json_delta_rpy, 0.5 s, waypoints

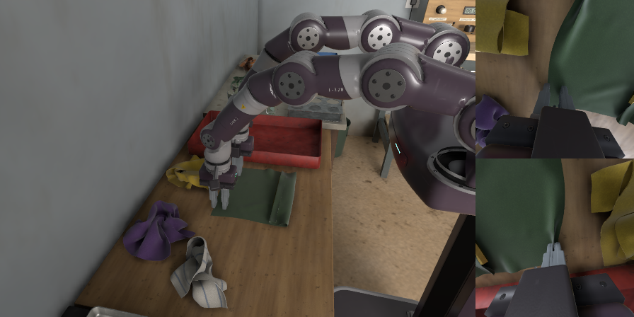R 556 -121 793, 1 0 -100, 100 3 1, 2. L 565 45 793, 1 -1 -100, -100 -4 -1, 21. Base. Camera 319 734 1419, 22 -81 -55, -97 -26 -2

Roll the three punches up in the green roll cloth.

{"right": {"position": {"x": -0.5, "y": -0.2, "z": -2.1}, "rotation": {"roll": 0.1, "pitch": 0.2, "yaw": 0.0}, "grip": 0.00}, "left": {"position": {"x": -7.0, "y": -0.6, "z": -3.4}, "rotation": {"roll": 0.1, "pitch": -0.2, "yaw": 0.0}, "grip": 0.07}, "base": {"forward": 0.1, "left": -0.1, "turn_left": 0.0}}
